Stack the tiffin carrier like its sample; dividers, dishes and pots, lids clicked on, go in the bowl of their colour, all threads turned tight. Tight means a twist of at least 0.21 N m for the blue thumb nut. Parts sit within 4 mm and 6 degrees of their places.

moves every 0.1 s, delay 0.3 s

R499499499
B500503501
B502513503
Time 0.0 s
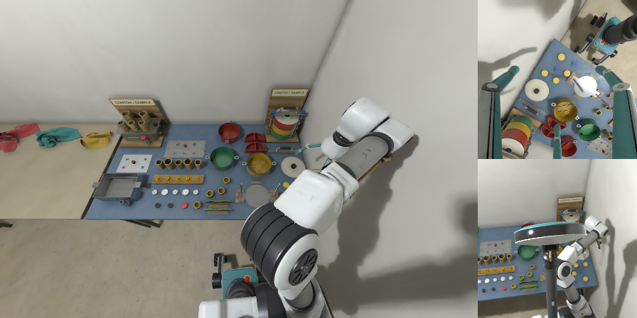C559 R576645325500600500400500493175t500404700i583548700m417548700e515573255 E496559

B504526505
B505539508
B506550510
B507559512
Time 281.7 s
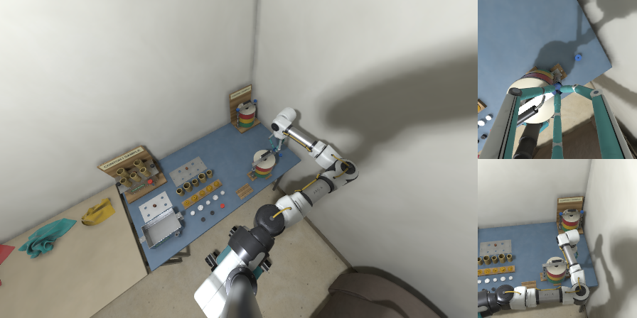C559 R561724407500600500587500451012t500488699i510508699m490506699e608655327 E454559

R499496499500478500500i503500501
R500497499500456500500i503499501
R500497499500439500500i500499499m501500499e499502502
R499498498500432500500i498499499m503499498
R499498498500430500500
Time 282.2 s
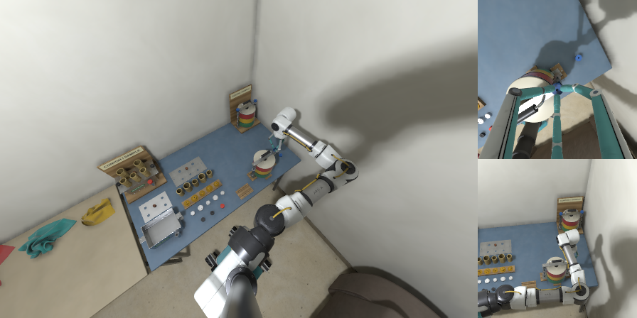C559 R561723406500600500593500463015t500488699i512508701m486507701e608655326 E454559

R499499498500430500500
R499498498500430500500e500501500
R500498499500430500500
R500499499500430500500
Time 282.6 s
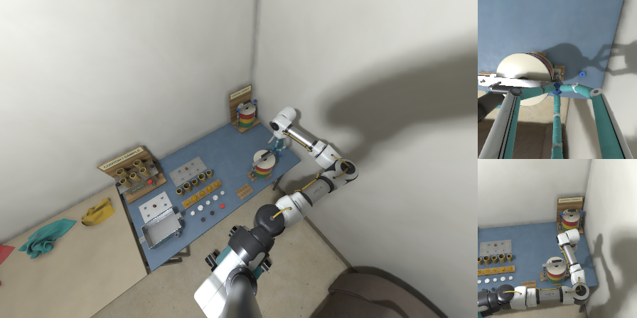C559 R561723406500600500592500540013t500488699i511506700m489506699e608655326 E454559

R500499499500430500500e499503502
R499499498500430500500
R499499498500430500500
R500498499500430500500
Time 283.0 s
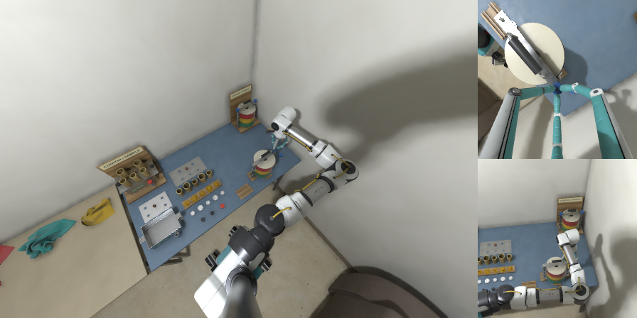C559 R561722406500600500533500595012t500488699i511506700m489506699e608655326 E454559

R500498499500430500500e499502502
R500498499500430500500
R500499498500430500500
R499499498500430500500
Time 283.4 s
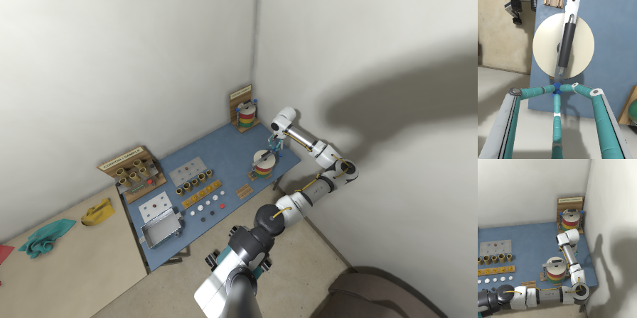C559 R561723406500600500453500588012t500488699i511506700m489506699e608655326 E454559

R499499498500430500500e499501502
R499498499500430500500
R500499499500430500500
R500499499500430500500e499502502
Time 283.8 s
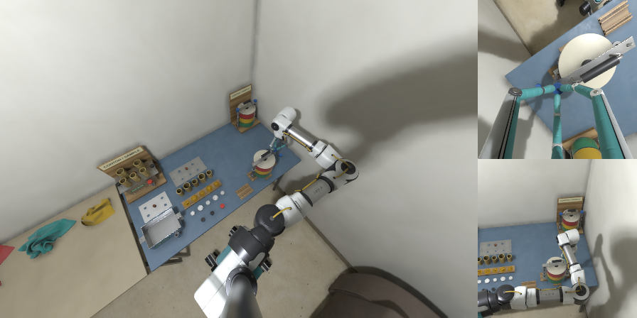C559 R561723406500600500403500525012t500488699i511506700m489506699e608655326 E454559

R500499498500430500500
R499498499500430500500
R500498498500429500500
R499498498500429500500e499501502
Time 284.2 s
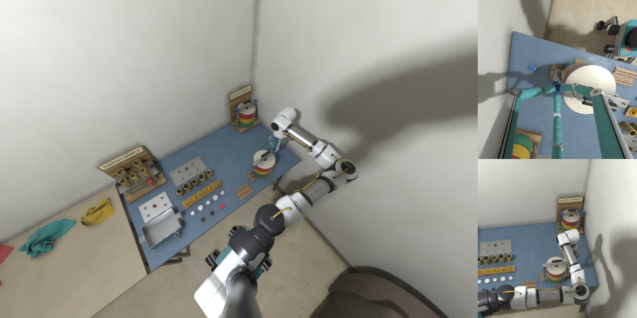C559 R561723406500600500416500445012t500488699i511506700m489506699e608656326 E454559

R500498498501430500500
R500499499501430500500
R500500499500434500500e500501500
R499503499500453500500
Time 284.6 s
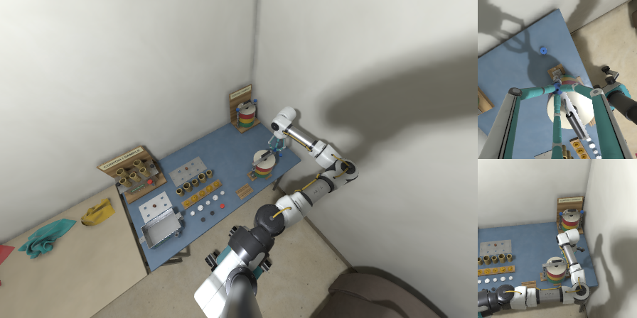C559 R561723406500600500484500401012t500488699i511506700m489506699e608655326 E454559

R499506499500479500500
R500506499500515500500
R500505498500543500500
R500504498500562501500e499500502
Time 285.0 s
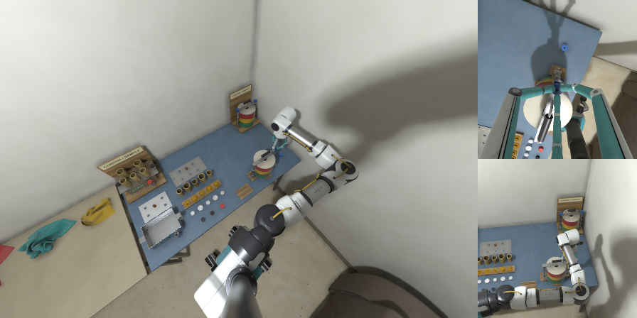C559 R561723406500600500551500414012t500488699i511507700m489506699e608655326 E454559

R499504499500569501500m500500501e500501500
R499504499500571501500e499504502
R499504499499572500500
R499504499499572500500i499502501m499499501
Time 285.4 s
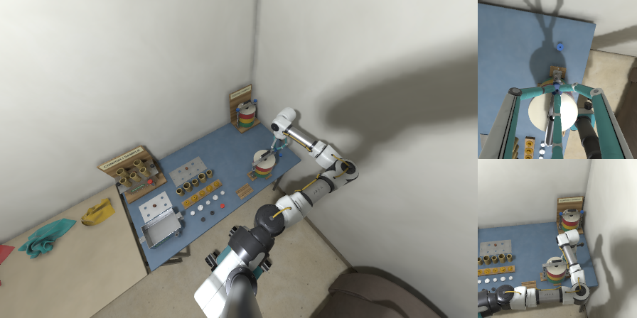C559 R561724406500600500507500400012t500488699i511505699m490506699e608655327 E454559

R499504499499571500500i499503501m498499501
R499504499500571500500e499501502
R500504499500571500500i499504501e500502500
R500504500500572500500e500503500
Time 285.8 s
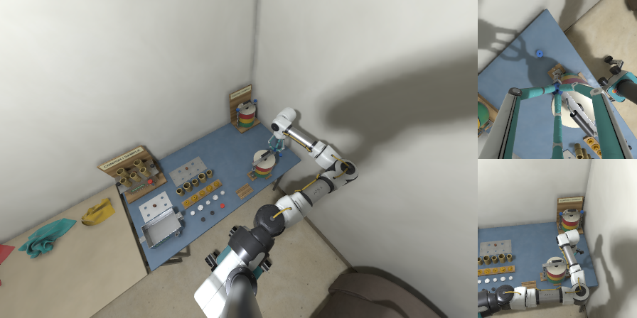C559 R561724407500600500431500428011t500488699i512505699m491507699e608655327 E454559

R500504500500572500500e500500500
R500504500500572500500i498504502m497499502e499501502
R500504500499571500500
R500504500499571500500i498505502m496499502
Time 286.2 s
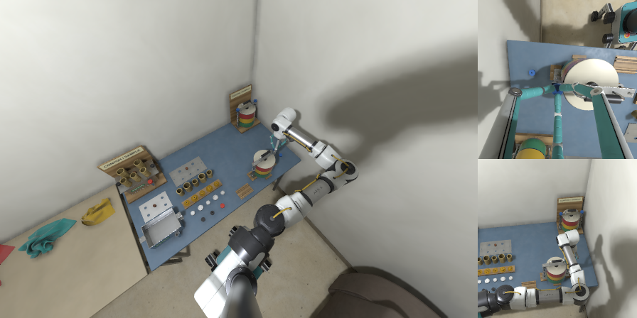C559 R561724407500600500400500502011t500488699i512505699m491507699e608656327 E454559

R500504500499571500500i498505501
R500504500500572499500e500500500
R501504499500572499500i498505501m496500501e500502500
R501504499500572499500i499505501m495500501e500503500
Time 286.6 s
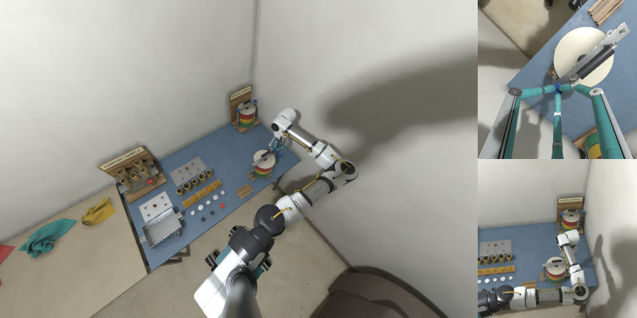C559 R561724407499600500433500575011t500488699i511505700m490506700e608655327 E454559

R501504499499571500500e500501500
R501504499499571500500m495501501e500500500
R501504499499571500500i502502501e500500500
R501504498499572500500e500501500
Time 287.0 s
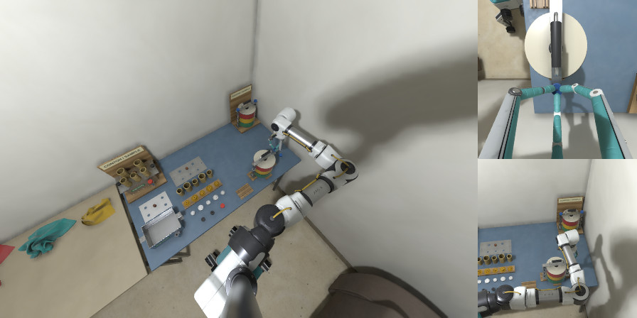C559 R561724407500600501510499599011t500488699i509508699m490505699e608656327 E454559

R501504498499572500500t500499500i503501501
R500504498499572500500
R500504498499571499500i504500502m495502502
R500503498500571499500e499501502
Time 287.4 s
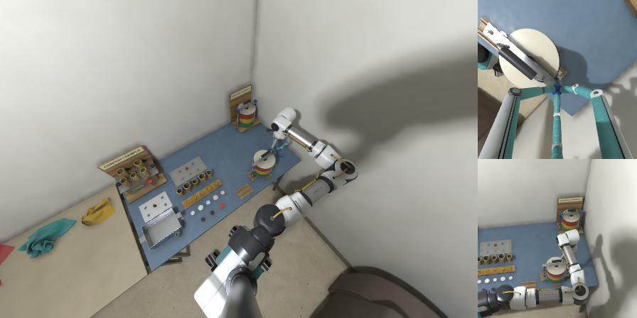C559 R561724407499600500580500560011t500488699i508508699m490505699e608656327 E454559

R499503498500568500500i504500502
R499504498500549500500t500500501i505500502
hold
Ri505501502
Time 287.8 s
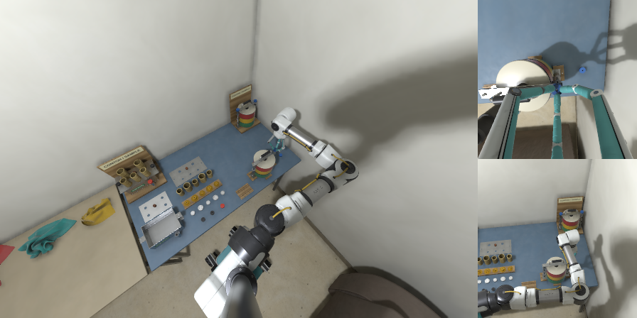C559 R561724407500600500598500482011t500487699i509507699m490506699e608655327 E454559

Ri505501502
Rt500500499m494500502
R499503498i506501502
R499500498m494499503
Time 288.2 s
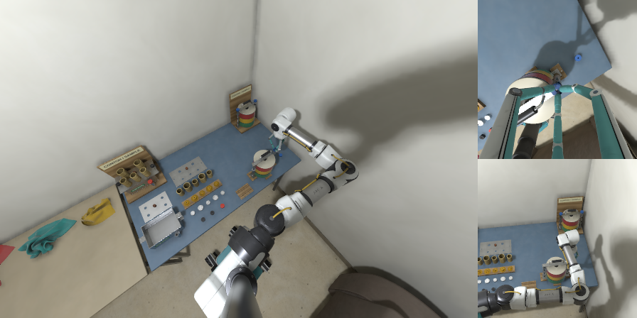C559 R561724407500600500588500452012t500487700i509506699m490507699e608655327 E454559

R499496498499497500500
R499496499500478500500i506501502m493499503
R499496499500456500500i500500499m493499502
R499497498500439500500i497499499m499500500e499502502
R499498498500432500500i496499499m504500498
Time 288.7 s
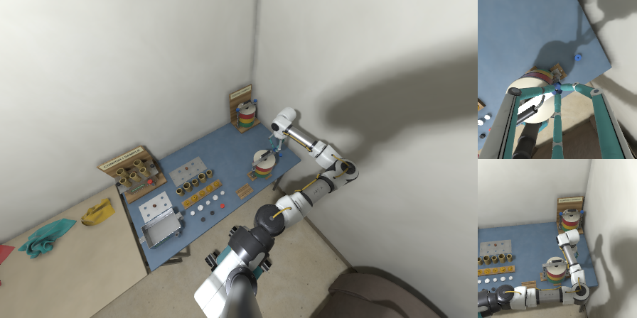C559 R561723406500600500591500458017t500487699i515507701m486506701e608655326 E454559

R499499498500430500500m505501497
R499499499500430500500m504500498e499502502
R500498499500430500500
R500498499500430500500
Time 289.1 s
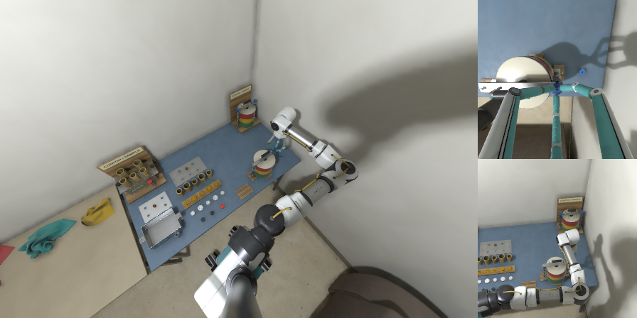C559 R561723406500600500595500531013t500487699i511506700m488506700e608655326 E454559

R500499499500430500500
R500499498500430500500e499502502
R499499498500430500500
R499499498500430500500
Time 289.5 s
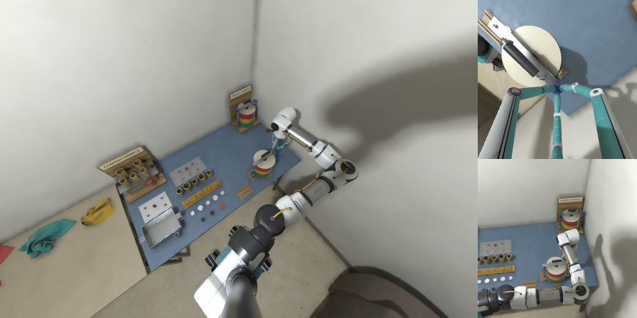C559 R561723406500600500542500591012t500487699i511506700m489506699e608655326 E454559

R500499499500430500500
R500498499500430500500e499501502
R500498499500430500500
R499498498500430500500
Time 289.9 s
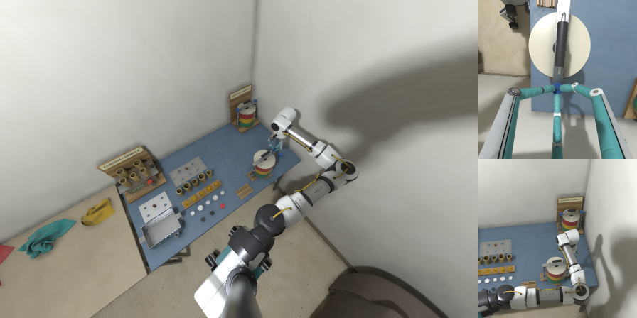C559 R561723406500600500461500592012t500487699i511506700m489506699e608655326 E454559

R499499498500430500500e499501502
R499499498500430500500
R500499499500430500500
R500499499500430500500e499502502
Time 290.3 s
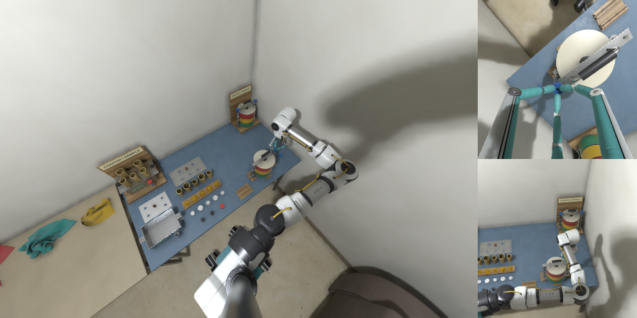C559 R561723406500600500406500534012t500487699i511506700m489506699e608655326 E454559

R500498499500430500500
R499498498501430500500
R500499498501430500500e499502502
R500499498501430500500
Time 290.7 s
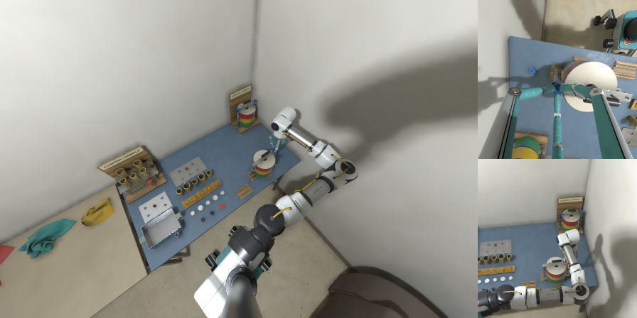C559 R561723406500600500411500454012t500487699i511506700m489506699e608656326 E454559

R500499499500430500500
R500498499500430500500
R499498499500430500500e499501502
R499499498500434500500
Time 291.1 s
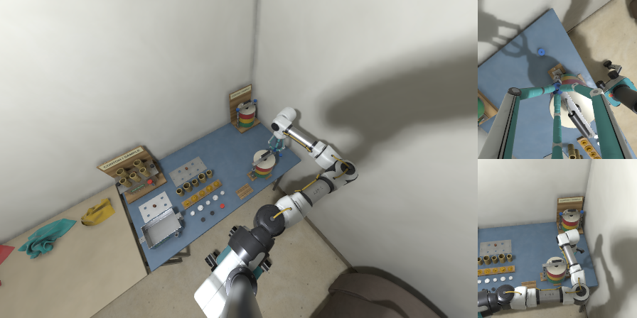C559 R561723406500600500474500403012t500487699i511506700m489506699e608656326 E454559

R499503498501453500500
R500508498500479500500
R500507498500515500500
R500505499500543500500e499501502
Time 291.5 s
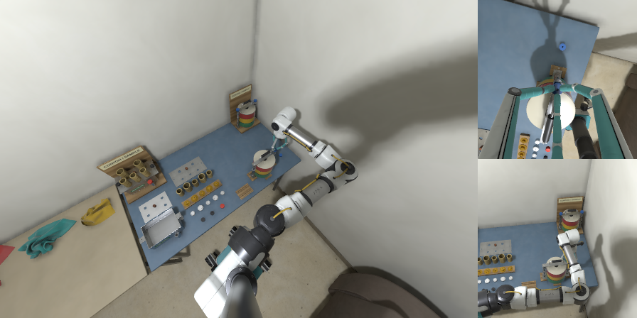C559 R561723406500600500548500412012t500487699i511506700m489506699e608656326 E454559

R499505499500562500500e500502500
R499505499500569500500i500502501m499501501e500502500
R499505499500571500500i500503501e500501500
R499504499499571500500e500500500
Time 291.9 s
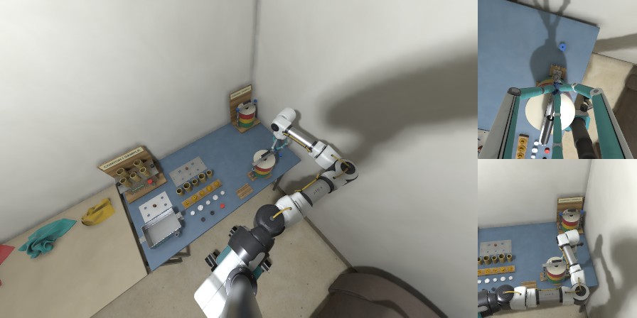C559 R561724407500600500517500401012t500487699i511504699m490506699e608656327 E454559

R499504500499572500500e500500500
R500504500500572501500m498500502e500500500
R500504499500572500500i499504502e500501500
R500504499500571500500m497499502e500501500
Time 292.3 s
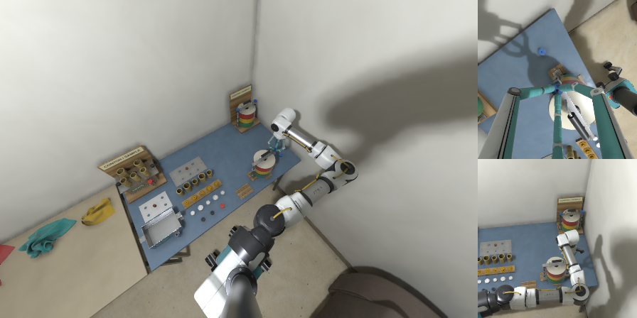C559 R561724407500600500439500421012t500487699i511505699m490507699e608656327 E454559

R499505499499571500500e498500503
R499505500499571500500e499500502
R500505500500572500500m497499501e498499503
R500505500500572500500i499504502m496499502e500499500
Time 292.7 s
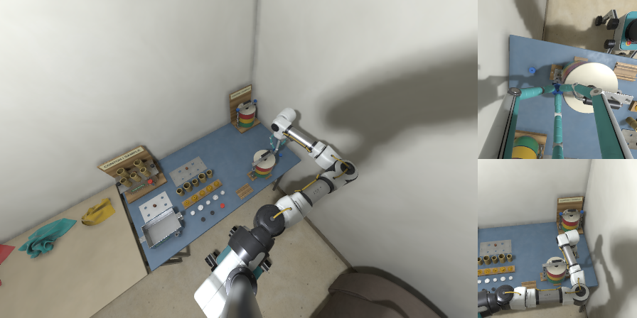C559 R561724407500600500400500491012t500487699i511505699m490507699e608656327 E454559

R500505500500572500500i499505502e500500500
R500505500499571500500e500500500
R501505500499571500500e499501502
R501505499499572500500e498500503
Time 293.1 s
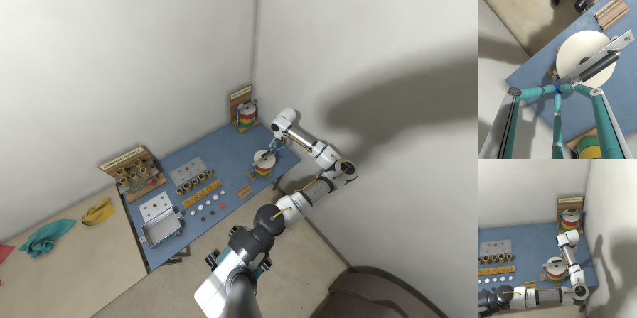C559 R561724407500600501426499568011t500487699i510505700m490506700e609656327 E454559

R501505499499572499500i500506501e500500500
R501505499499572500500i500507501m496499501e500499500
R501505499499571500500m495498501e500499500
R501505498499572500500e500500500
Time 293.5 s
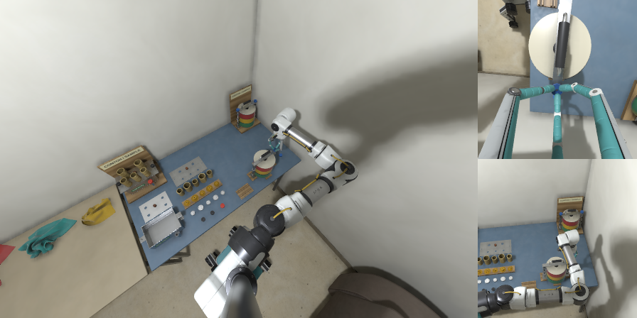C559 R561724407500600500500500600011t500487699i510505700m491507700e608656327 E454559

R501504497499572500500i502506502m493496502e500501500
R500504497499572500500t500500501i502506502m493496502e500501500
R501504498499571500500i503506502m493497502e500501500
R500504497499571500500m492496502
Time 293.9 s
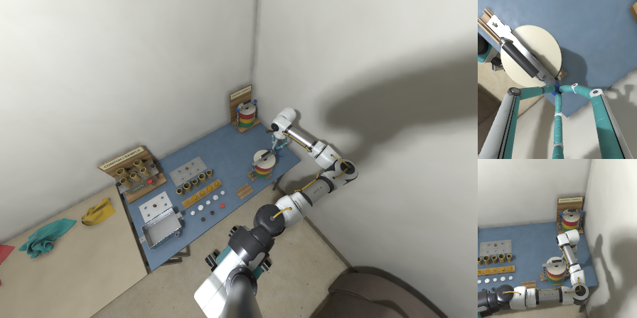C559 R561724407500600501574500568011t500487699i509506699m491507699e608656327 E454559

R499504497499571500500i501498499
R499504498500568500500t500502500i499495499m491497503
R499504499500549500500
R499504499500527500500t500502499m490496503
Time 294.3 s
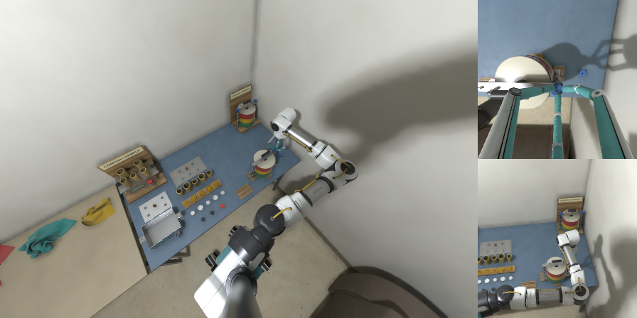C559 R561724407500600500600500492014t500487700i512511701m491506699e608656327 E454559

Rm489496503
Ri499499500m488495503
Ri500499499m488495503
R498503499t500504499m487495503
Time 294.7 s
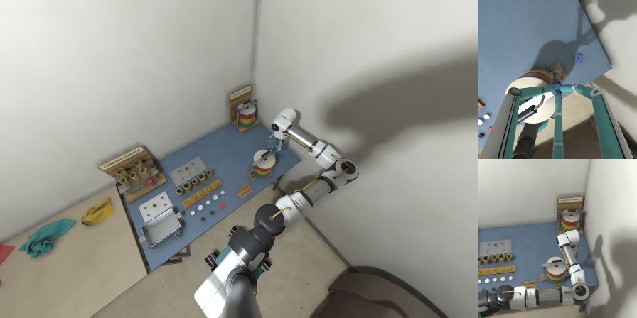C559 R561724407500600500588500452012t500486700i511507700m492507699e608655327 E454559

R498500499
R498497499500497500500m486494503e499504502
R498496498500479500500t500504499e499505502
R499497498500458500500m492499502
R499497498500442500500t500499500m505503499
R499498498500435500500t500498500m510504498
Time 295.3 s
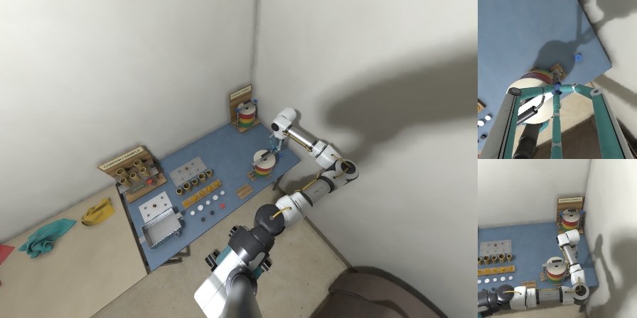C559 R561724406500600500589500454014t500489699i511506699m483502701e608656326 E454559

R499498499500433500500m509504498e500501500
R500499499500433500500
R500498499500433500500
R500498498500437500500m501500500e499502502
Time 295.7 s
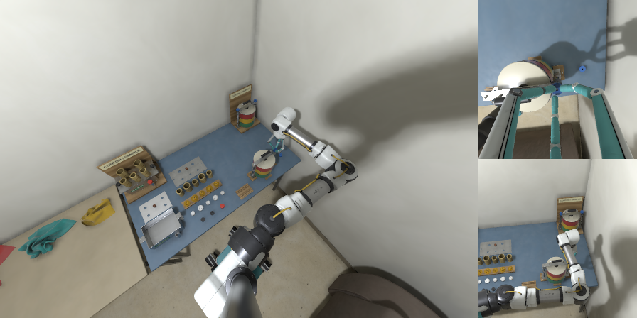C559 R561723406500600500598500518013t500488699i511506699m486505700e608655326 E454559

R499499498500455500500
R499499498500476500500
hold
hold
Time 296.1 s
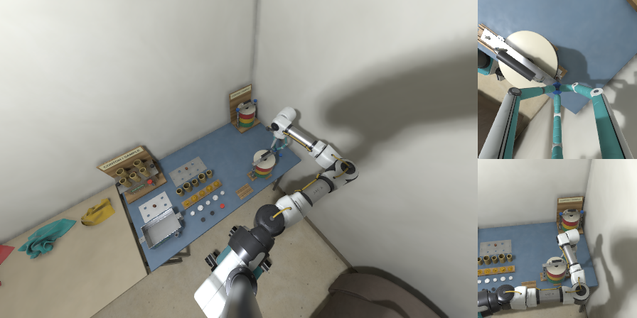C559 R561723406500600500559500581012t500488699i511506699m489506700e608656326 E454559

hold
R500498499500478500500t500496501i503502501m497502500
R500498499500456500500t500490501i508505501m492504500
R500499499500439500500t500488500i511507500m489506500
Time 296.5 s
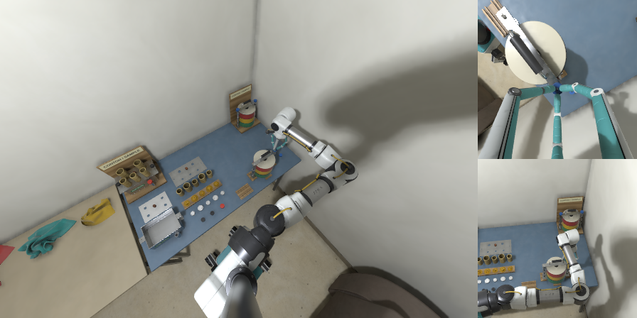C559 R561723406500600500548500588012t500488699i511506699m489506700e608656326 E454559

R499499499500435500500i508505500e499501502
R499499499500433500500
R499499499500436500500
R500503498500455500500
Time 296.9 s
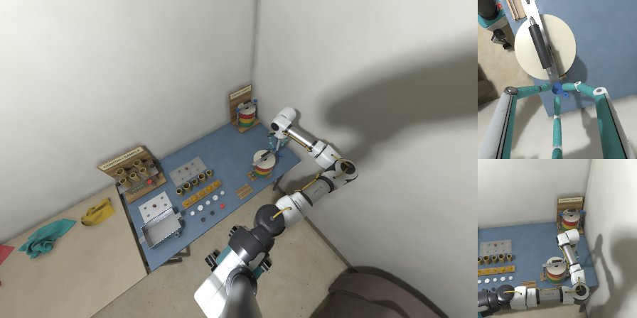C559 R561723406500600500501500600033t500477699i520511699m480511700e608655326 E454559

R500507498500476500500
R500509498
R500509498
R500506499
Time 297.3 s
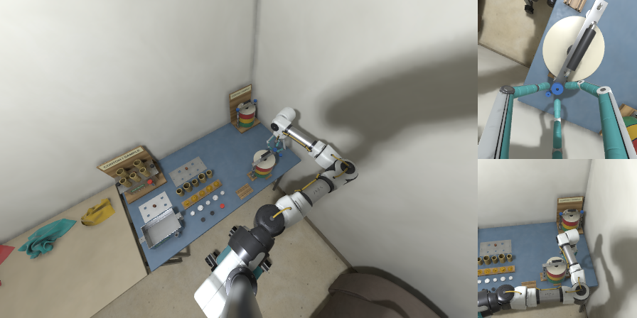C559 R561724406500600500439500579038t500475699i522513700m478513700e608655326 E454559

hold
hold
hold
R499499498t500502500i497499500m503499500
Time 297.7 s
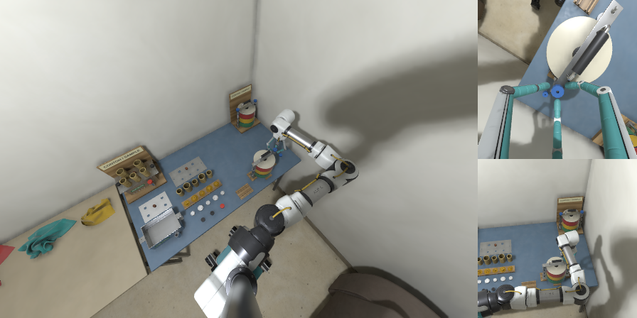C559 R561727406500600500436500577038t500475699i522513700m478513700e608655326 E454559

R498499498500501500500t500504500i495498500m505497500
Rt500504500
R499499499t500504500i496497500m505497500
R500499499500501500500t500504500i497498500e499505502
R500499499500502500500t500510497i486492495m514492495e500504500
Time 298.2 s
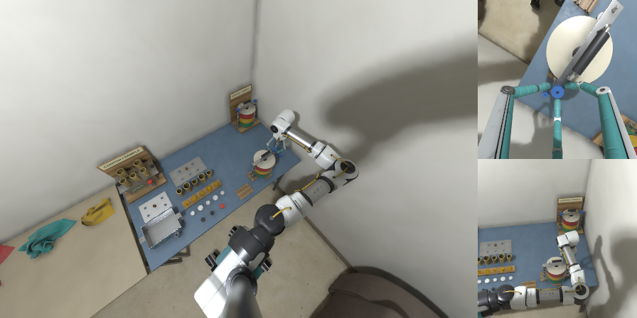C559 R560727406500600500436500577031t500478699i519511700m481511700e608655326 E454559

R500499499500507500500t500523491i470483486m530483486
R500499499500513500500t500531487i461477479m540477478
R499498499500518500500t500527489i464480482m535479482
R499498499501520500500i463483482m533478482
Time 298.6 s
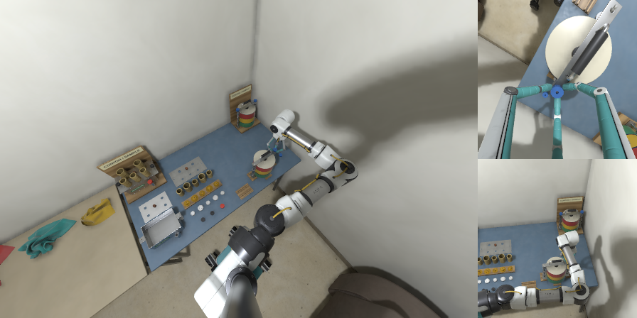C559 R560727406500600500438500578022t500482699i515509699m486509699e608656326 E454559

R499498499501521500500t500525490m531476483
R499498499500520500500i462487483m530476483
R499498499500515500500i461489484m528474484
Rt500524491i460492484m526473485
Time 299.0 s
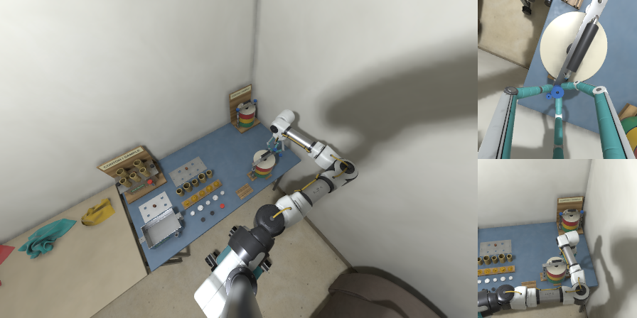C559 R560728406500600500455500589020t500484698i517505698m489511698e608655326 E454559

Ri460494484m524472485
Rt500523491i460494484m523472485
Ri464489484m522472485
R498498498500501500500i466486484
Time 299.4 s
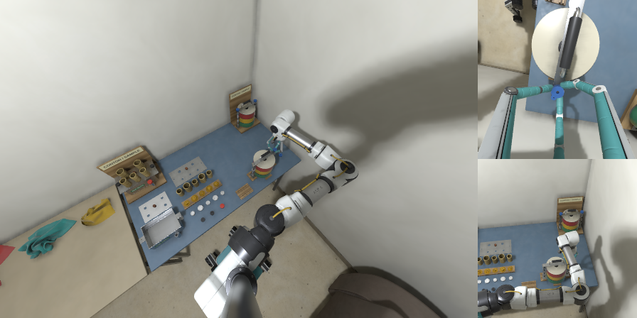C559 R560728406500600500469500595020t500484698i517506699m490512698e608655326 E454559

R499498498500507500500t500525491i465485484m524471485
R499498498500514500500t500527490i464484483m527471483
R499498498500519500500t500528489i463483482m528470482e499503502
R499498498500520500500t500527489i464483482m527470482
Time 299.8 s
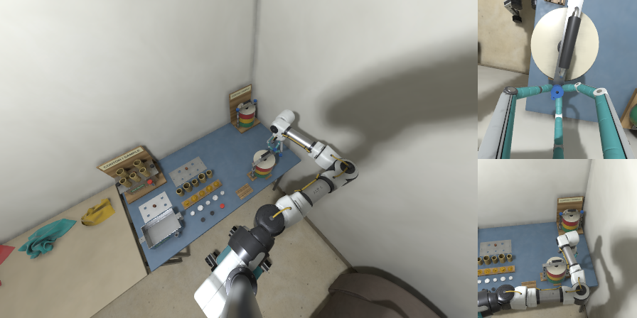C559 R560728406500600500470500595019t500483698i513509698m489510698e608655326 E454559

R499498498500514500500i465484483
R499498498500508500500m526469483
Ri463483482m527468482
hold
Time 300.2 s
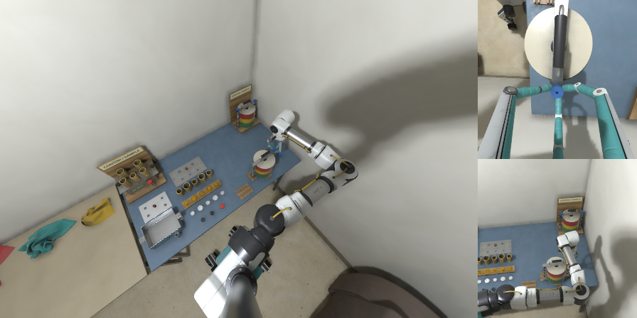C559 R560728406500600500489500599019t500483698i513509698m489510698e607656326 E454559

hold
R499498498500509500500
R499498498500517500500t501528489m526467481
R499498498500524500500
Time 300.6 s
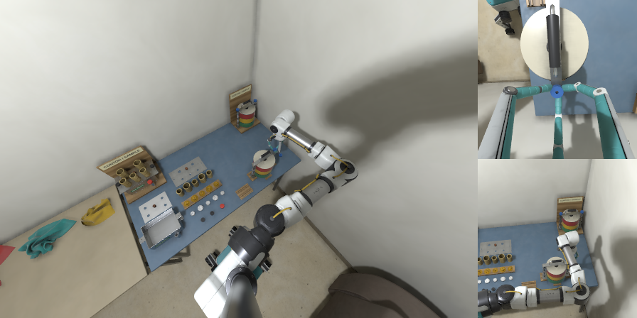C559 R560728406500600500493500600019t500483698i513509698m489510698e607656326 E454559

R499498498500524500500
R498498498500518500500
Rt501529489m526465481
R498498498
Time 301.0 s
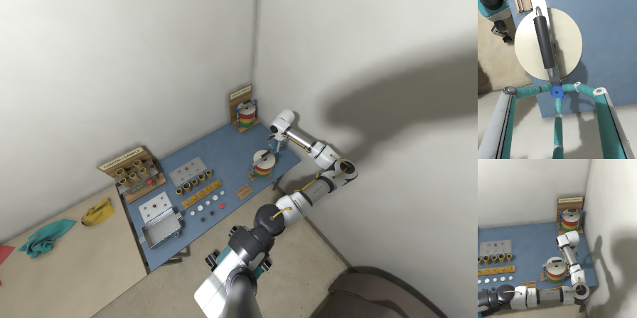C559 R560728406500600500515500599019t500483698i514508698m489510698e607655326 E454559

hold
Ri462485482m525464481
R498498498500502500500
R498498498500507500500
R498498498500513500500t501529489i463486483m524463481
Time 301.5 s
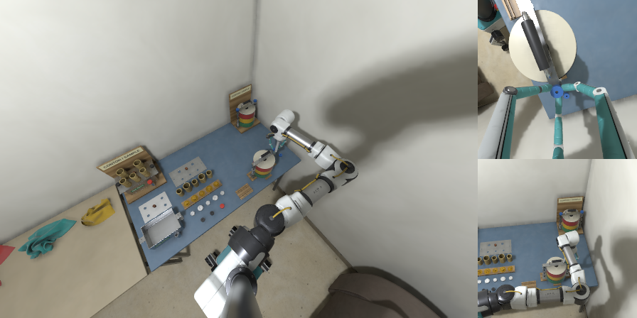C559 R560728406500600500522500597019t500482698i514507698m489510698e607655326 E454559

R498498498501518500500e500502500
R498498498501519500500
R498498498500514500500
Rt501529489i463487483m523462481
